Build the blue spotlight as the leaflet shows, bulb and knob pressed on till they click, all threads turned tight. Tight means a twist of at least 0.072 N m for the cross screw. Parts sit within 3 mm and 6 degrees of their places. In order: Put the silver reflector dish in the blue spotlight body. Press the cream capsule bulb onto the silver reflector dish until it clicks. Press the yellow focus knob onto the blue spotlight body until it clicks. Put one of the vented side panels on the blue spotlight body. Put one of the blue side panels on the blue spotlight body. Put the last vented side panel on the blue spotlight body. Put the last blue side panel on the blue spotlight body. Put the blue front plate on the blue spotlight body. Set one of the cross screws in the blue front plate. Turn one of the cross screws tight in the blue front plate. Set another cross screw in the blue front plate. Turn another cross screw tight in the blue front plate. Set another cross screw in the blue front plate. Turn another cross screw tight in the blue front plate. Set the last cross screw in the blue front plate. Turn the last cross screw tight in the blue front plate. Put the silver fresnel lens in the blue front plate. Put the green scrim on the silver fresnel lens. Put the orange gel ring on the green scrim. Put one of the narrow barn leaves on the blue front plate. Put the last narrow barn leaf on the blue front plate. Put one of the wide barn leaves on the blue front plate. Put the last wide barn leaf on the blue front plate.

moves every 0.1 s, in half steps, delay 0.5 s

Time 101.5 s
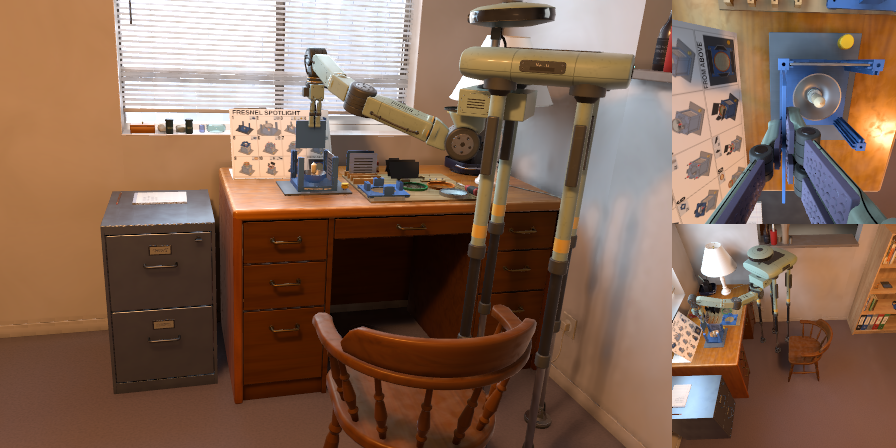C517 R483576827500600500527500404002e524544752

R500510500
R499510498
R499510498
R497508499
R498504501
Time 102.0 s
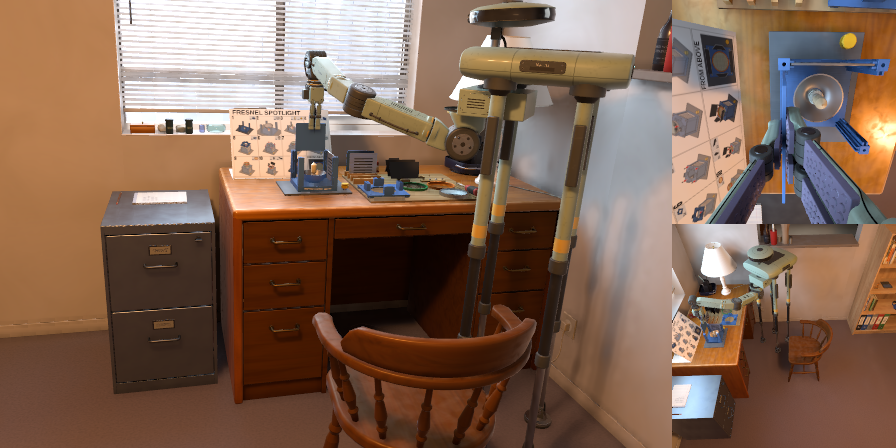C517 R483578827500600500527500404002e523545751

hold
hold
R500520500501500502500
R500542500
R497558499
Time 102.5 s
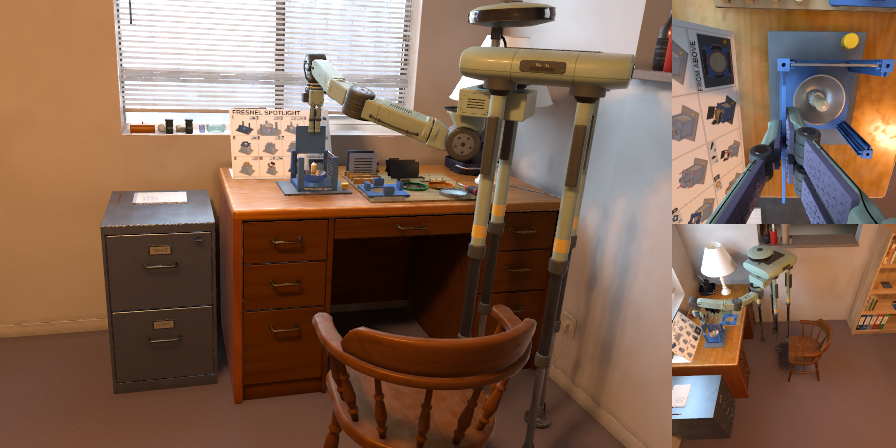C517 R483581827501600500527499404002e523546751

R497562499
R499562498
R497558499
R497546499
R497534499
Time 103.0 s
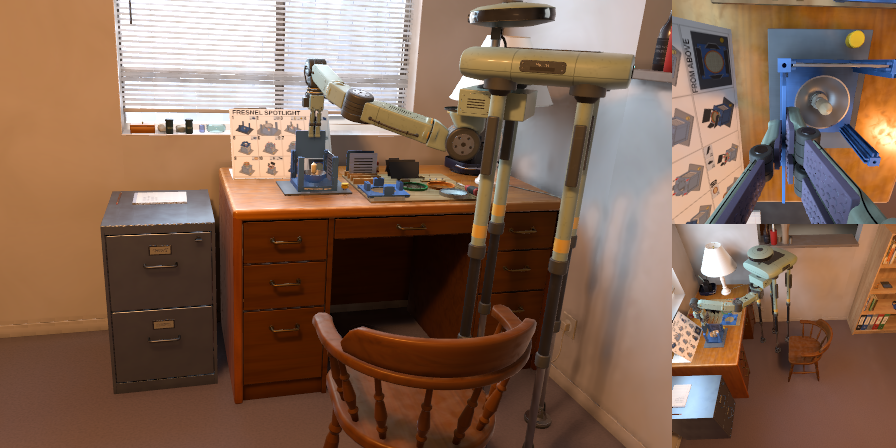C517 R483587827500600500527500404002e522549749

R497526499
R497520499
R497510499
R497504499
hold
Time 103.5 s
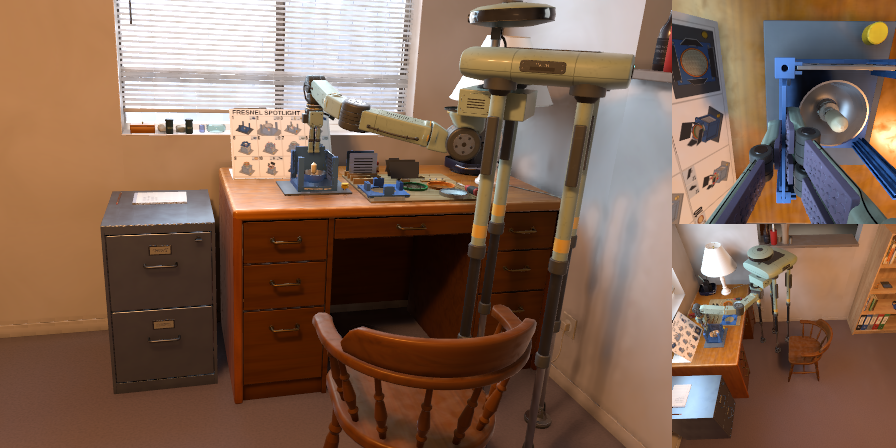C517 R483601827500600500527500404002e519556746

hold
R500500500
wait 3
R500500500500500500514
hold
hold
R500500500
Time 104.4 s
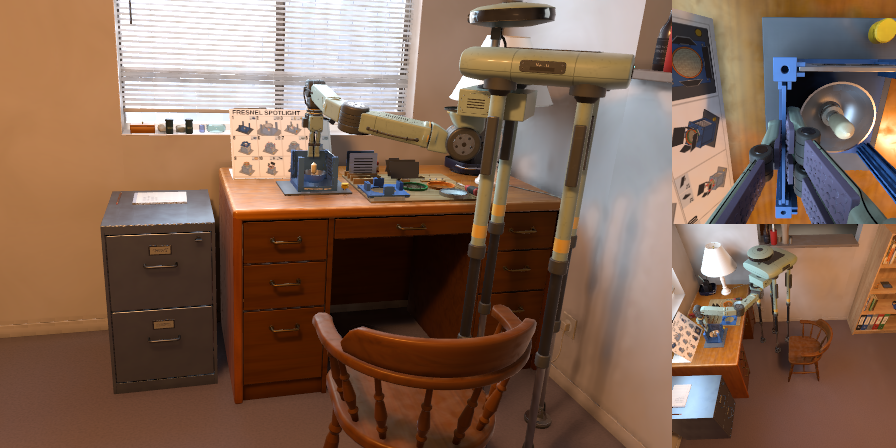C517 R483605827500600500527500404002e519558745

hold
hold
hold
hold
R500488500
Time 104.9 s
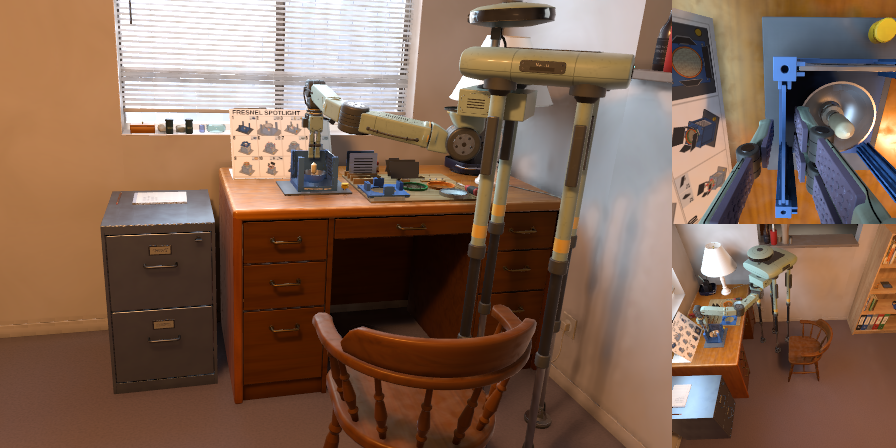C517 R483605827500600500527500404020e519558745

R497474499
R497468499
R501466502
R510458506
R524450512500500500503
R552466527
R578490543
R589506551
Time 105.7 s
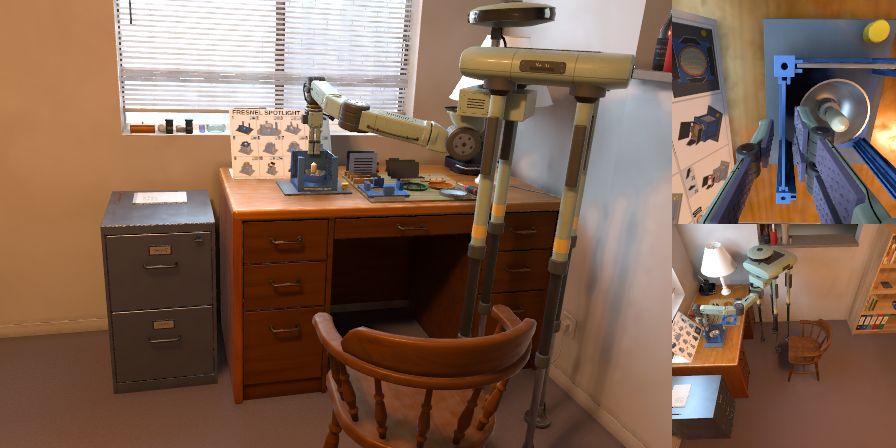C517 R483600827500600500527500404020e519556746

R595510555499502498500
R594512553
R594514553
R594514553
R594514553500502500500
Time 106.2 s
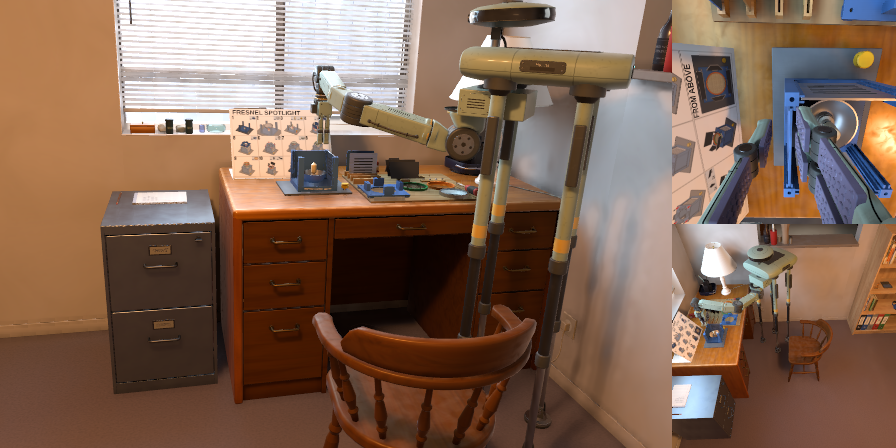C517 R494592833500600500527500404023e521551749

R588514550
R579516545
R556526530502500499500
R529534517
R510524506
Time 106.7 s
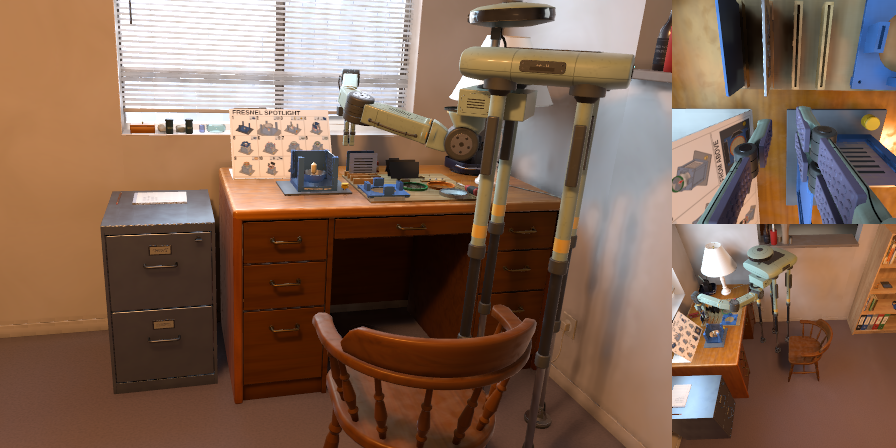C517 R519595848500600500526500404023e524552760

hold
hold
hold
R498518501
R498534501
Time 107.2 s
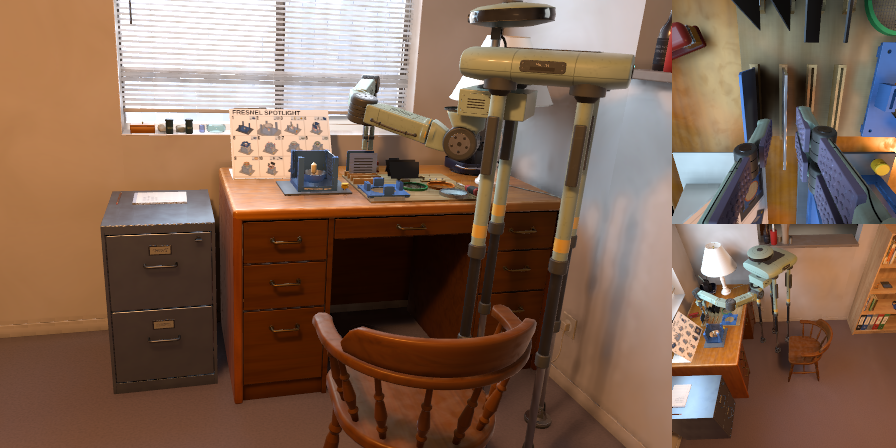C517 R537600858499600500526500403023e527554769

R500540500
R500534500
R500522500
hold
hold
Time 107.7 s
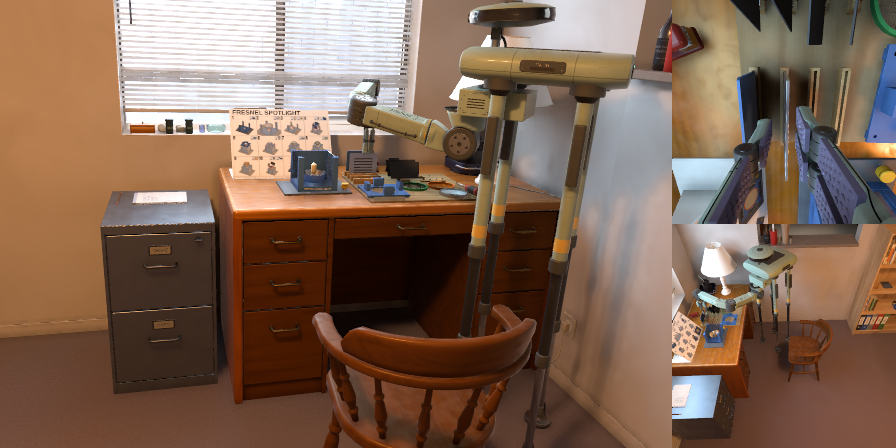C517 R537605858500600500526500403023e527555769

R502500499500500500477
R500500500
hold
hold
hold
hold
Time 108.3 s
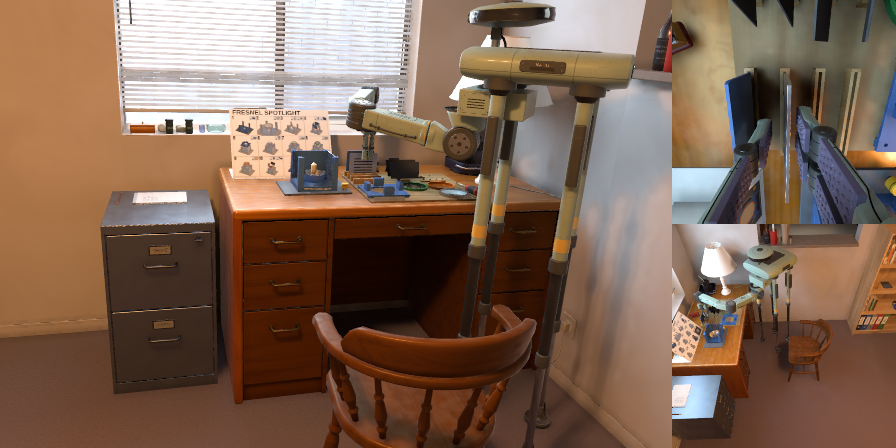C517 R537611858500600500526500403023e526559769

hold
hold
hold
hold
hold
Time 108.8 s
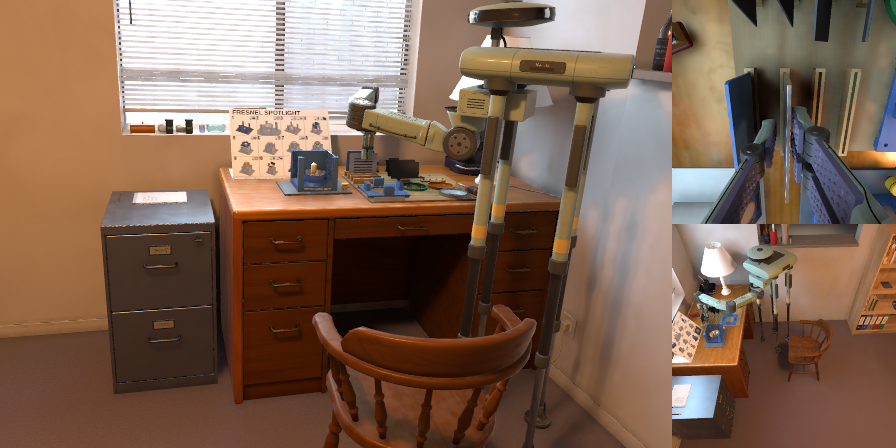C517 R537611858500600500526500403010e526559769

hold
R500486500
R500468500
R502450499
R502438499
R500418500
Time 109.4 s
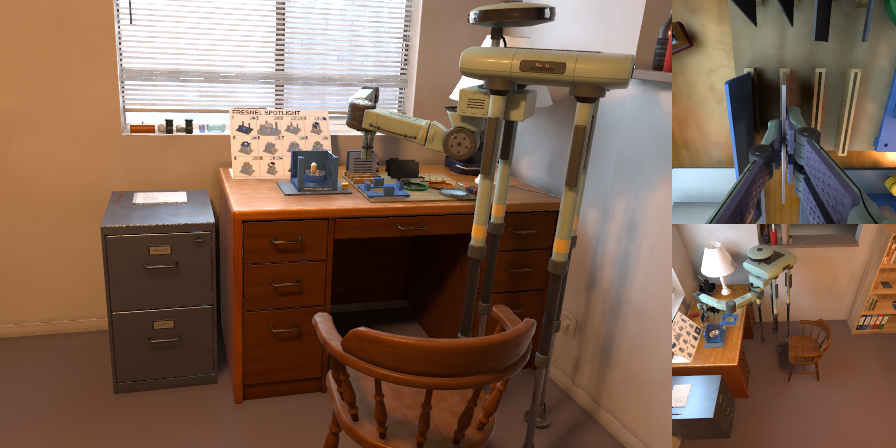C517 R537611858500600500526500403002e526559769

R497406499
R489398492500496500500
R478404484500490500500
R455420469500480500500
R434442453498468501500
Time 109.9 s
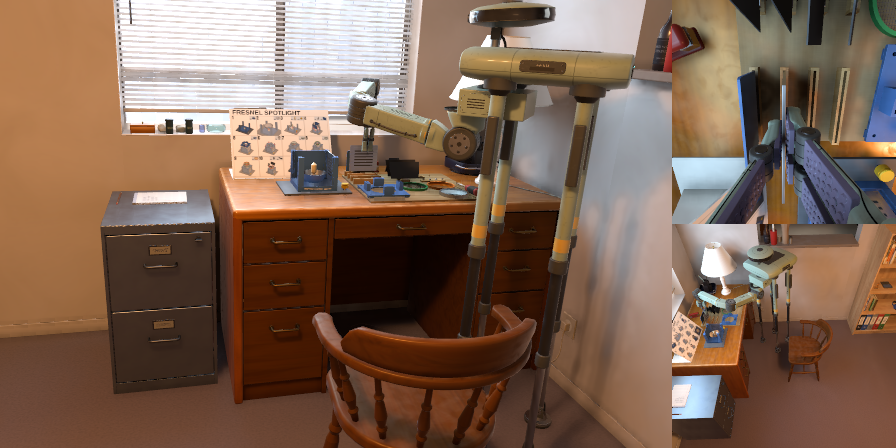C517 R537601858500600500526500403002e527554769

R419472442498454501500
R413490439500444500500
R413500439500438500500
R412500437500432500500
R416500440498432501500
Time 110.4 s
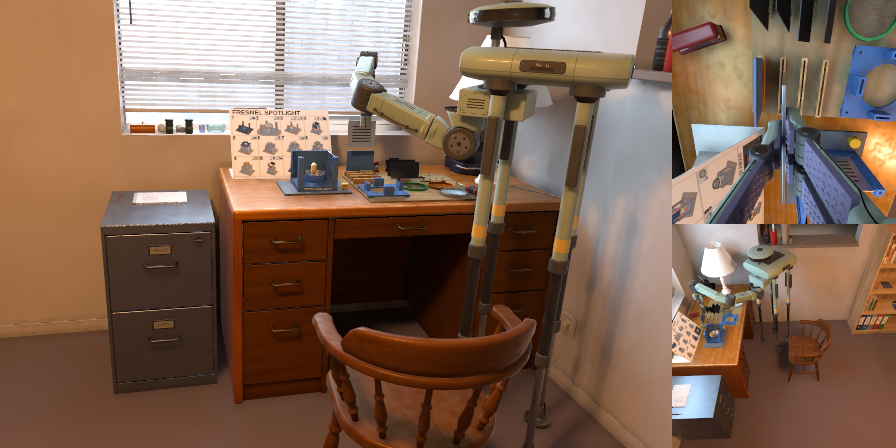C517 R532575854500600500533500406002e530541768

R416500440498432501500e490504462
R416500440501432502500
R413500439501434502500
R413500439498436501500
R416500440498442501500
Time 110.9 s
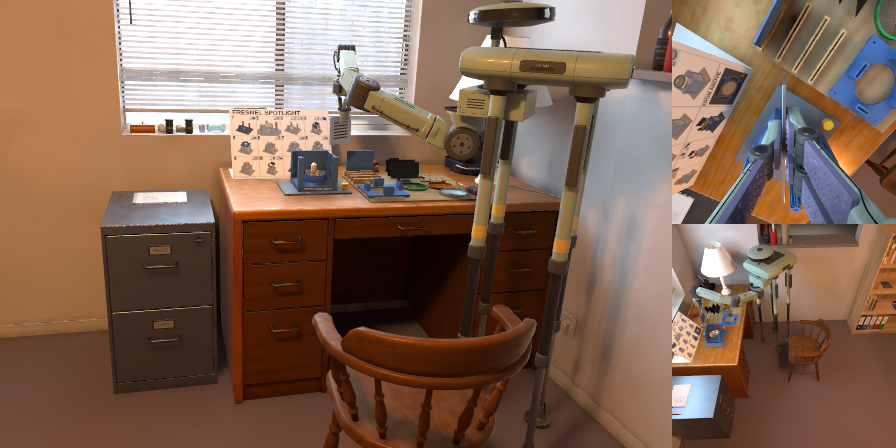C517 R509572838500600500577500436002e526539753

R419500442501452502500
R426502448501462502500
R447512462498474501500
R469520480498486501500
R487516491
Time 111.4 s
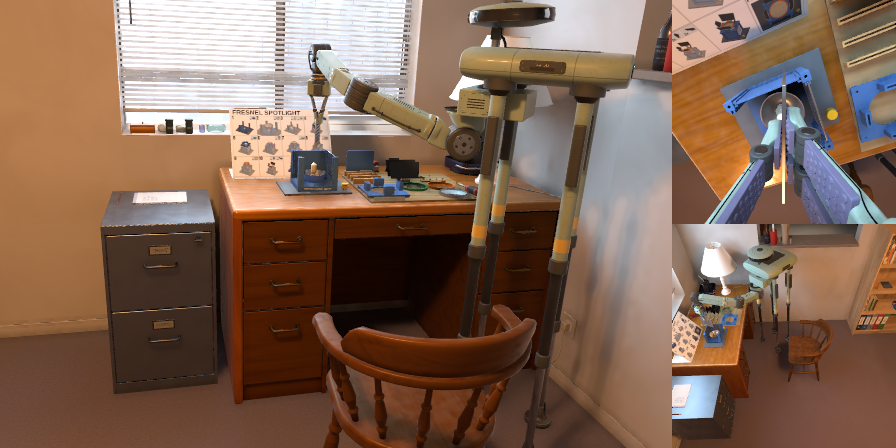C517 R485572821500600500600500495002e524539744

hold
hold
hold
hold
R500504500
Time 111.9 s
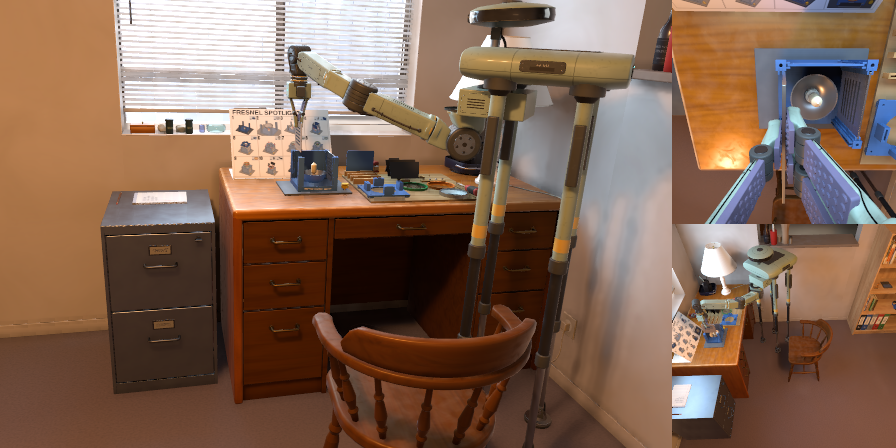C517 R468574808500600500596500527002e523540742

R500508500
R500510500
R500510500
R500510500
R500510500
R500510500
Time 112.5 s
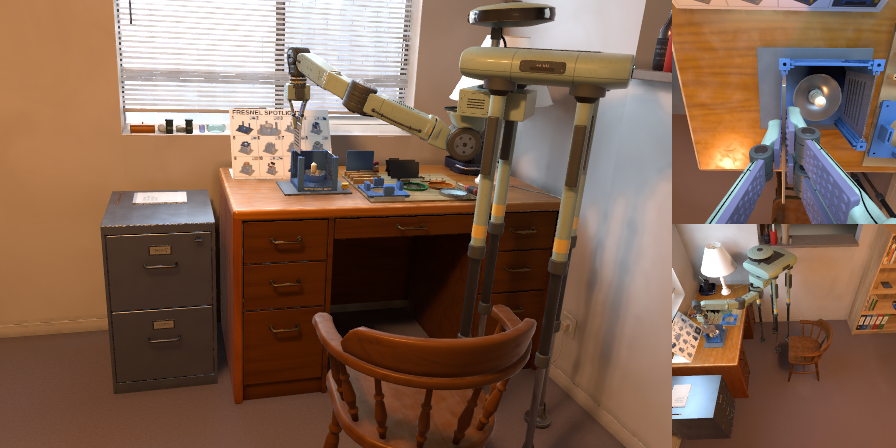C517 R468575808500600500596500527002e523541742

R500510500
R500510500
R500510500
hold
hold
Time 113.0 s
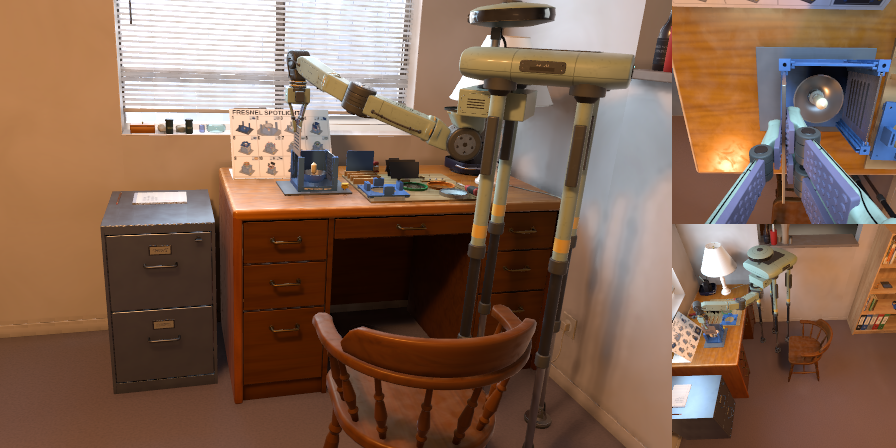C517 R468578808500600500596500527002e522542741

hold
R500520500
R500542500
R500558500
R500562500
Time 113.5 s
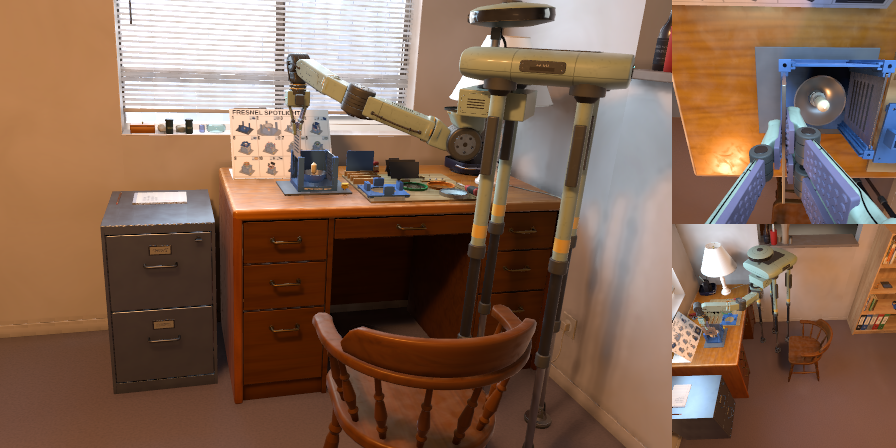C517 R468581808500600500596500527002e522543740

R500560500
R500556500
R500546500
R500532500
R500522500
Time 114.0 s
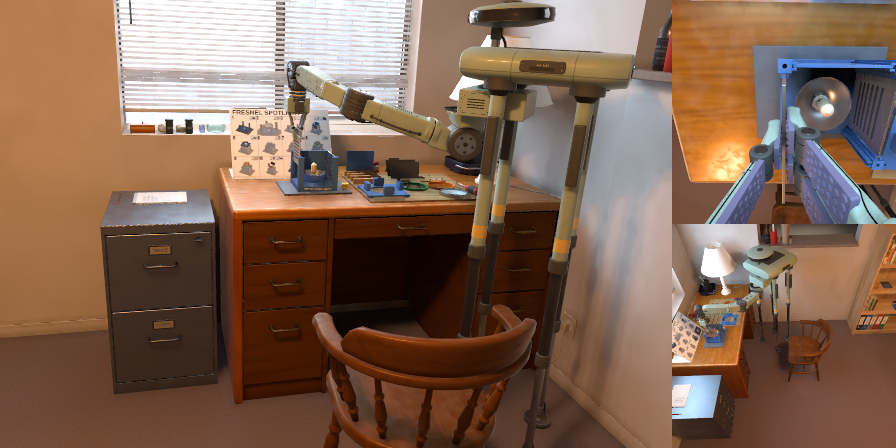C517 R468589808500600500596500527002e521547737

R500518500
R500510500
hold
hold
R500500500500500500514
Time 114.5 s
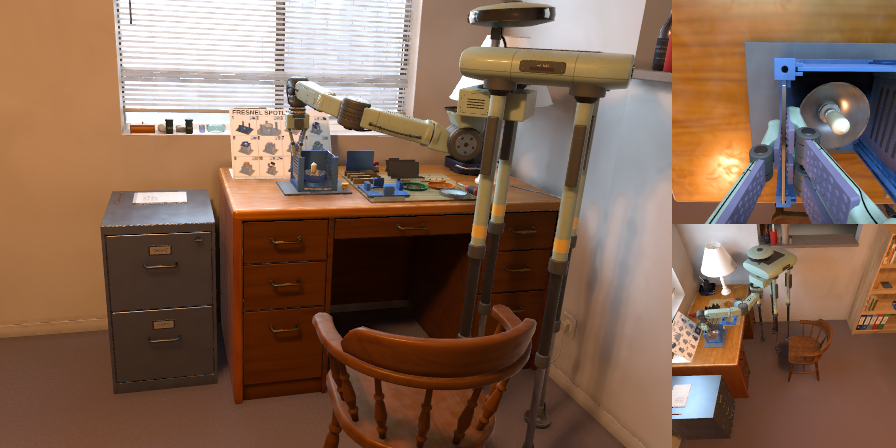C517 R468602808500600500596500527002e519553735

hold
hold
hold
hold
hold
